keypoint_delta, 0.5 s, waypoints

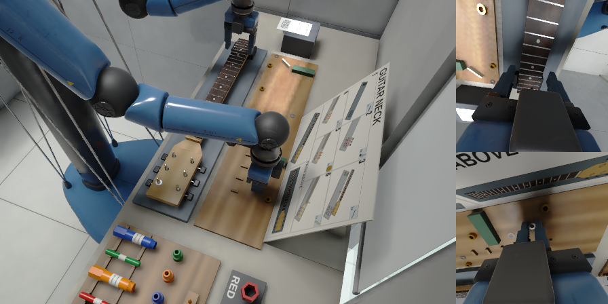R 104 722 405, 0 100 0, -35 0 -94, 15. L 60 661 887, 0 100 0, -94 0 34, 68. Base. Camera 742, 3 82 57, 100 -3 0

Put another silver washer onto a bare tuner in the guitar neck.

R493451499499501495503501504 L500500499501500502500500502 B500501500
